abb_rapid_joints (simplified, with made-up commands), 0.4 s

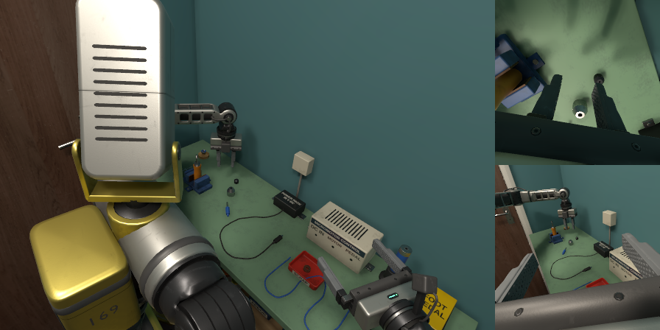R joints -4 42 38 123 -53 80 -49, 335 -255 299, 34 94 -7, 94 -33 10, 110. L joints 79 60 -82 85 -95 88 78, 483 364 82, 0 -1 -100, 79 -61 0, 40. Torso joints 398. Base. Camera -71 -407 766, 53 61 -59, 79 -62 6
T_ROB_R: MoveAbsJ [-3.7,42.4,37.8,123.4,-53.0,79.5,-48.5], v10, fine, tool0;
T_ROB_R: g_MoveTo 110.0;
T_ROB_L: MoveAbsJ [79.2,59.9,-82.3,85.4,-94.9,87.8,77.5], v10, fine, tool0;
T_ROB_L: g_MoveTo 40.3;
Set_torso [397.9];
Set_base [0.0,0.0,0.0];

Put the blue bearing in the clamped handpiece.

T_ROB_R: MoveAbsJ [-3.6,42.4,37.8,123.4,-53.0,79.5,-48.5], v10, fine, tool0;
T_ROB_L: MoveAbsJ [77.6,64.8,-80.6,71.9,-96.6,83.8,78.5], v300, fine, tool0;
